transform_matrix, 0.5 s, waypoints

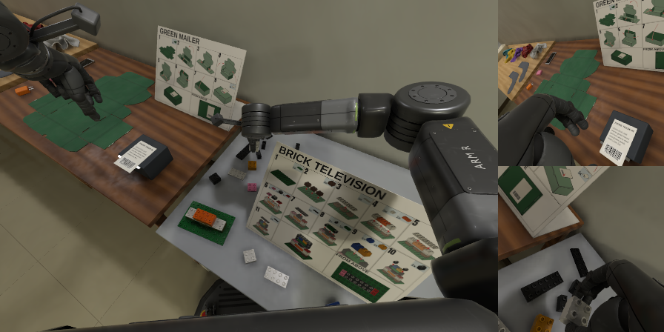R 541 -55 127, 0 0 -100, 97 -23 0, 26, tips 15 26 124, 23 67 126, 6 66 126, -10 42 56, -22 41 51. L 460 301 362, 0 0 -100, -92 -39 0, 45, tips 15 -17 124, 24 -77 126, 6 -76 125, -10 -40 67, -22 -39 60. Base. Camera 87 -4 634, 58 -4 -81, -7 -100 0
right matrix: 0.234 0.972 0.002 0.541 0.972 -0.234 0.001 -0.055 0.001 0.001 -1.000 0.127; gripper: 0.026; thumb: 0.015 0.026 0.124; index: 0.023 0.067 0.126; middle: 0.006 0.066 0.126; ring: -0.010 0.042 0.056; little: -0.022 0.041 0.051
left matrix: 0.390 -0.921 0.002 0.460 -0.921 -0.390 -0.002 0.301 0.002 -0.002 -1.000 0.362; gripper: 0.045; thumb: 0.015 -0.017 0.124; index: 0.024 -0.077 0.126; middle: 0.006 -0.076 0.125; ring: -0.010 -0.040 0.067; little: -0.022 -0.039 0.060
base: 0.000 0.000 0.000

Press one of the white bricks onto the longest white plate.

right matrix: 0.337 0.941 0.003 0.476 0.941 -0.337 -0.002 0.027 0.000 0.004 -1.000 0.108; gripper: 0.011; thumb: 0.018 0.056 0.113; index: 0.021 0.050 0.120; middle: 0.005 0.050 0.119; ring: -0.010 0.042 0.057; little: -0.021 0.041 0.051
left matrix: 0.390 -0.921 0.003 0.460 -0.921 -0.390 0.000 0.301 0.001 -0.003 -1.000 0.362; middle: 0.006 -0.077 0.126; little: -0.021 -0.039 0.060
